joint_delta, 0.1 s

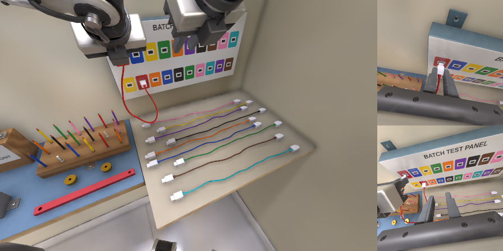R joints 124 19 -95 104 86 -58 57, 458 74 293, 57 44 -69, 61 -79 -1, 26. L joints 140 42 -121 125 -107 89 -73, 463 235 257, 66 40 -63, 52 -85 0, 15. Torso joints 371. Base. Head 9 46. Camera 120 12 396, 69 11 -71, 15 -99 0

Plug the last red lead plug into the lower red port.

R499499500497501500499500 L501502484485492483486485 B500500500 E499499
